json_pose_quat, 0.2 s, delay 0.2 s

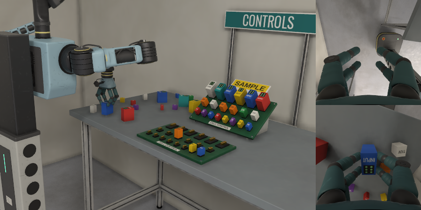R 375 -30 61, 0 0 -100, -14 99 0, 25, tips 18 -19 130, 19 22 131, -19 21 131, -19 -20 130. L 299 378 221, 0 0 -100, 0 -100 0, 34, tips 19 25 131, 19 -25 131, -19 -25 131, -19 25 131. Base. Camera -735 -1256 541, 75 60 -28, 63 -77 2
{"right": {"position": [0.375, -0.030, 0.061], "rotation": [0.002, 0.070, -0.998, -0.001], "gripper": 0.025, "thumb": [0.018, -0.019, 0.130], "index": [0.019, 0.022, 0.131], "middle": [-0.019, 0.021, 0.131], "ring": [-0.019, -0.020, 0.130]}, "left": {"position": [0.299, 0.378, 0.221], "rotation": [0.000, 1.000, 0.000, -0.001], "gripper": 0.034, "thumb": [0.019, 0.025, 0.131], "index": [0.019, -0.025, 0.131], "middle": [-0.019, -0.025, 0.131], "ring": [-0.019, 0.025, 0.131]}, "base": [0.000, 0.000, 0.000]}

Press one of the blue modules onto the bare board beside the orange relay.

{"right": {"position": [0.378, -0.086, 0.125], "rotation": [0.002, 0.050, -0.999, -0.001], "gripper": 0.010, "thumb": [0.018, 0.013, 0.110], "index": [0.019, -0.027, 0.095], "middle": [-0.019, -0.027, 0.094], "ring": [-0.019, 0.027, 0.095]}, "left": {"rotation": [-0.001, 1.000, 0.000, -0.001], "gripper": 0.035}}
